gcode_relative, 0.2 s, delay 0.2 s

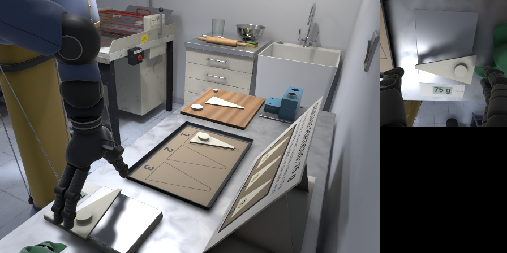R 540 -695 74, 0 0 -100, -30 -95 0, 152, tips 0 -99 173, 15 96 174, -15 97 175. Camera 839 -1181 549, -15 87 -47, 98 19 4

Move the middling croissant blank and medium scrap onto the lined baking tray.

G91 G1 X-1.0 Y-0.7 Z-12.4
